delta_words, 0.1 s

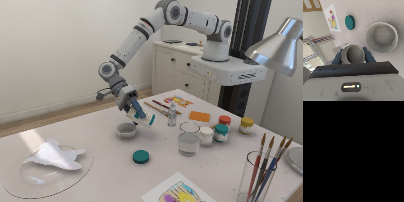R -43 387 662, 56 64 -53, -37 76 53, 58. Camera 473, 0 43 90, 100 -1 0

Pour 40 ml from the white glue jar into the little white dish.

R right 1 up 2 tipnear 1 tipright 8 close 4
